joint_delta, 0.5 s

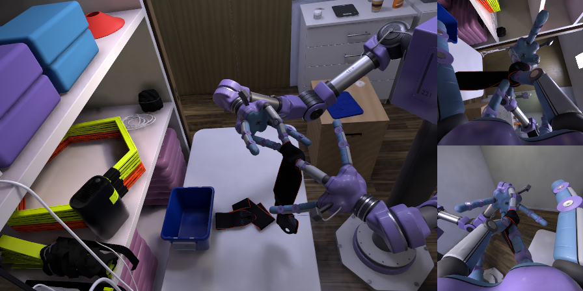R joints 53 15 72 141 -123 138, 687 -133 552, 0 99 -14, 49 -12 -86, 0, tips 0 -11 182, 116 0 177, 0 7 182, -116 0 177. L joints 45 -7 81 112 -108 -167, 680 -69 522, 5 -100 -7, 54 -3 84, 10, tips 0 15 178, 143 0 160, 0 -15 178, -143 0 160. Camera 1078 303 1140, -30 -66 -69, -83 54 -15

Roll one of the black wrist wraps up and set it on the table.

Rt500515492i500500500m500482491r500500500 L500500500500500500499t500500499i500500500m500500499r500500500
